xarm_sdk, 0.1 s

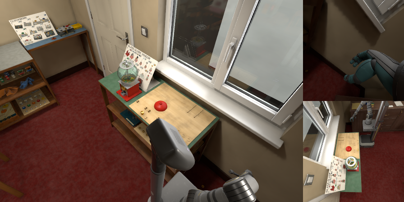R 432 -107 813, 0 0 -100, 100 -10 0, 36, tips 12 15 104, 20 63 105, 6 63 105. Base. Camera -235 7 1920, 46 49 -74, 73 -68 0
arm.set_servo_cartesian([432.5, -106.7, 813.1, -179.9, 0.2, 84.5])
arm.set_gripper_position(380)
arm.move_thumb(12.4, 14.7, 104.4)
arm.move_index(20.3, 63.4, 105.4)
arm.move_middle(5.7, 63.3, 105.2)
base.move(0.0, 0.0, 0.0)

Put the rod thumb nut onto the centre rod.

arm.set_servo_cartesian([432.2, -106.5, 786.0, -179.9, 0.1, 84.5])
arm.move_thumb(12.6, 15.5, 104.3)
arm.move_index(20.6, 63.4, 105.3)
arm.move_middle(5.7, 63.1, 105.1)
base.move(-0.1, -0.2, 0.0)
